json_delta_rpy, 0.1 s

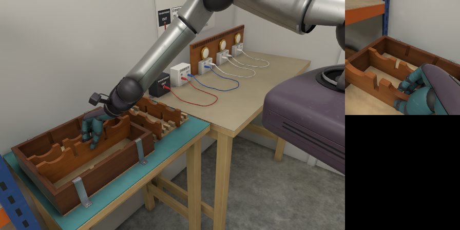R 546 463 83, -17 40 -90, 90 43 3, 8, tips 15 34 125, 21 57 126, 3 56 125, -13 54 122, -28 52 109. Camera -140 521 549, 76 -41 -51, -50 -86 -6

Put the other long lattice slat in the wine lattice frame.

{"arm": {"position": {"x": 0.4, "y": 0.1, "z": -1.6}, "grip": 0.00}}
